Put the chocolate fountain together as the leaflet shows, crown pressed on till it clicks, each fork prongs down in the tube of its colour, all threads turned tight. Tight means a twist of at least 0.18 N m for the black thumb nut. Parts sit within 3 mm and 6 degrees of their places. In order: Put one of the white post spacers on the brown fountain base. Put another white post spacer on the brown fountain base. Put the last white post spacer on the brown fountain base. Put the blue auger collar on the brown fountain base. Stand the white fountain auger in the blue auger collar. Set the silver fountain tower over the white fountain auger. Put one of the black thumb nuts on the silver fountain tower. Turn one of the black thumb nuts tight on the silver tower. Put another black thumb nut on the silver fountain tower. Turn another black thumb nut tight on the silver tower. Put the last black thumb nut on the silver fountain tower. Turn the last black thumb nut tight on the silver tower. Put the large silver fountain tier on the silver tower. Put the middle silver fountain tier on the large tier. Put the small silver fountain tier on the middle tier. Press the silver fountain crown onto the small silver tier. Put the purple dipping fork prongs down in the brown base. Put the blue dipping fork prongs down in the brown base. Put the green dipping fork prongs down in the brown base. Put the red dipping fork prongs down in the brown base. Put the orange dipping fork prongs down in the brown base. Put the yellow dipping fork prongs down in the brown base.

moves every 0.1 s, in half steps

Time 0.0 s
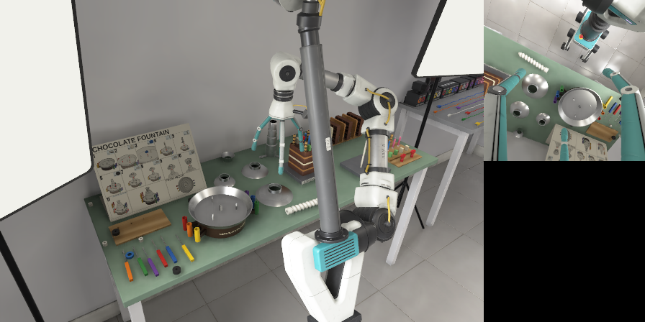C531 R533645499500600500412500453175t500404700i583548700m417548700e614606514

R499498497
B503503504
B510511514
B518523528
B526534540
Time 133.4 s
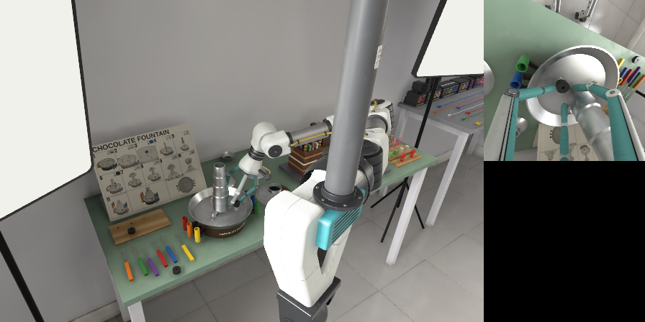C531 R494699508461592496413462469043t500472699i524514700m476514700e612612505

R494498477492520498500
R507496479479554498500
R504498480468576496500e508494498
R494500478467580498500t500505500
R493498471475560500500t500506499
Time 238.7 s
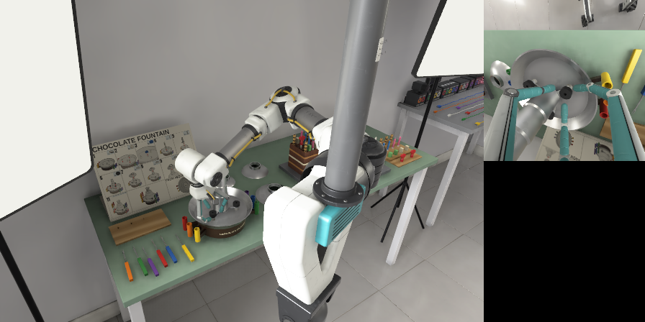C531 R476700491516592536402519494044t500471699i524514699m476514699e539603510

R532498513491446479500
R512500520
R490498518500500500500
R481498506506540515500
R483496498512566525500
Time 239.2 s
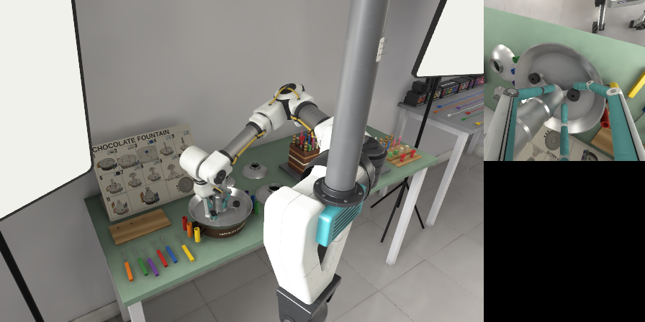C531 R479700494516592535406525477045t500471699i529510699m476514699e542602511

R489498503515580531500i495504500e500514500
R485498510514572528500
R475498512510548519500i491504500
R477498497503508504500i488504499
R491496470496464486500i489502499
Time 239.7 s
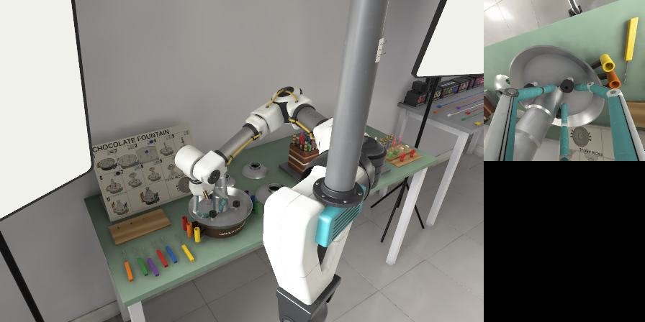C531 R475700495516592535402510517044t500471699i524515699m476514699e540604511

R516496461489434474500i499500500
R541498479486418467500i503498500
R540498506487430473500e537482511
R517498523492458485500e527488508
R492498519500498500500e508496502
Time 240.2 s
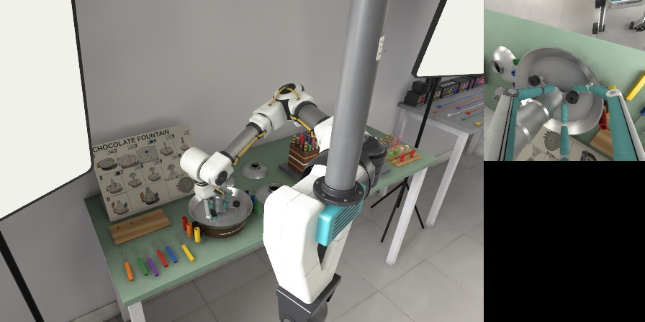C531 R480700493516592535408527472044t500471699i524514699m476514699e542601511

R482498504506538515500e492506498
R483498498512566525500
R489498503515580531500
R485498510514572528500
R475498512510548519500
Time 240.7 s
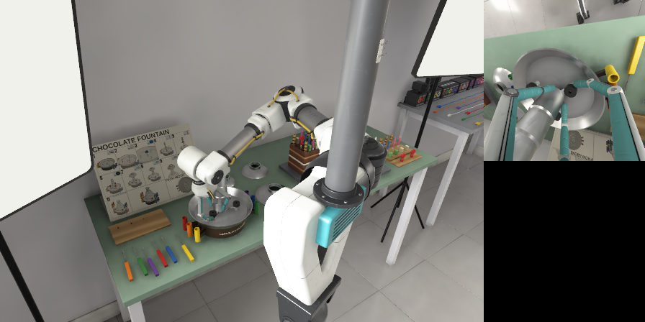C531 R477700494516592535401513510048t500471699i532510699m476514699e541604511

R476498498503510504500i490505500
R492498473496466486500i489503499
R518498462489432474500i498500500e498486499
R541496479486416467500i501499500e521476507
R538496505487428473500i503498500
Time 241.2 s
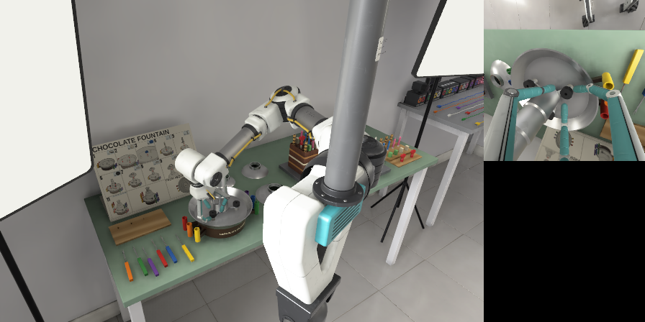C531 R476700491516592536402520493043t500471699i522515699m476514699e540602511

R516500520
R492498519500500500500
R481496506508540515500
R485496499512566525500
R489498503515580531500i495504500e502516501
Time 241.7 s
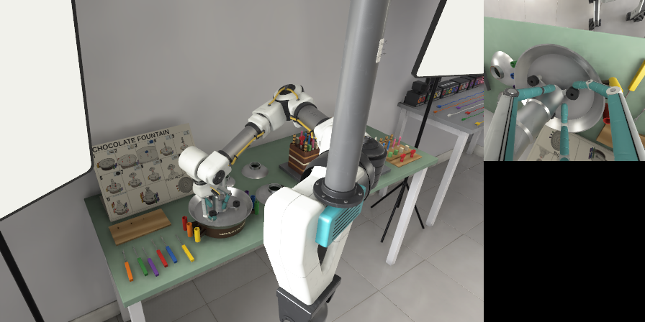C531 R478700494516592535403522487046t500471699i530510699m476514699e541603511

R485498510513572527500
R474498511510548519500i491504500
R476498498503508504500i488504500
R491496470495464488500i488502499
R518496462488432475500i499500500
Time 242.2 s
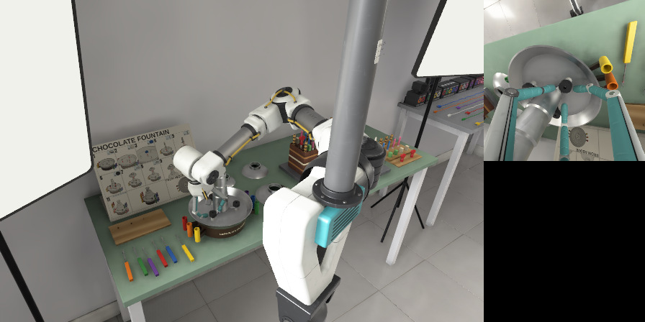C531 R475700494516592535401513511043t500471699i521516700m476514699e539604510

R543498480486416467500i503499500e526482507
R540498506487430473500i504498500e534482509
R516498520e518484505
R490500518500500500500e502496501
R481498506509538514500
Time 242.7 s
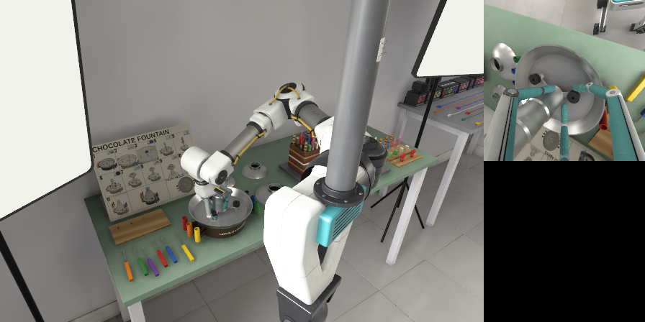C531 R480700494516592535408527470044t500471699i525513700m476514699e542601511

R482496499512566525500
R491496504515580531500
R485498510514572528500
R475498512510548519500i492505499
R476498498503508504500i489504499
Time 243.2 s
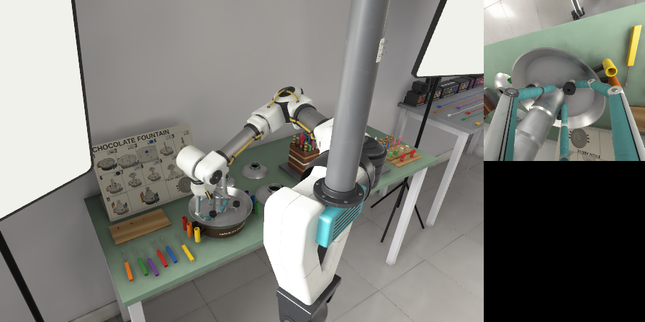C531 R476700495516592535402511517048t500471699i531514700m476514699e541604511

R495498475493466487500i488503499
R510498465492450482500i498500500e490486497
R513496473494462485500i502499500e500490500
Re500494500
R501498494499494497500i502499500
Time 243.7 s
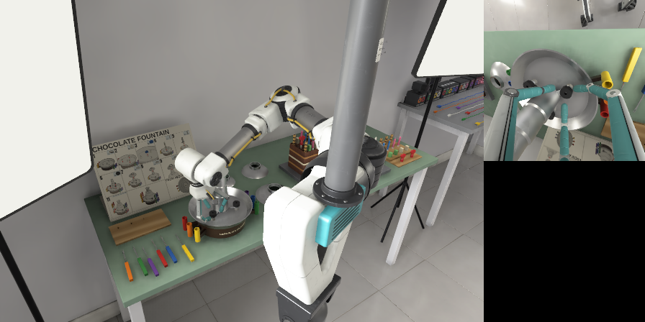C531 R476700491516592535402519494044t500471699i524515699m476514699e539603510

hold
hold
R520498502495470488500
R535498507491446479500
R525498516492450482500
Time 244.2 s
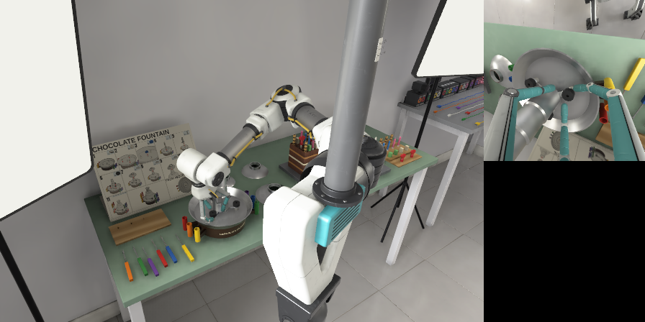C531 R479700492516592535405524480044t500471699i524514699m476514699e541602511

R500498521498478492500
R483498511503520506500
R479498500509554521500e490506497
R488498501513576530500
R492498507515580531500
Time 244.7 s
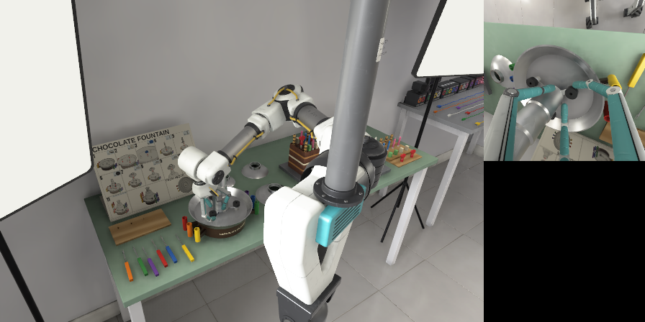C531 R478700494516592535402520493046t500471699i530510699m476514699e541602511

R483498511512560525500i494505500
R473500508507530513500i491505500
R483500486498486495500i489505500
R502498462491448479500i495501500
R531496469487422470500i501499500
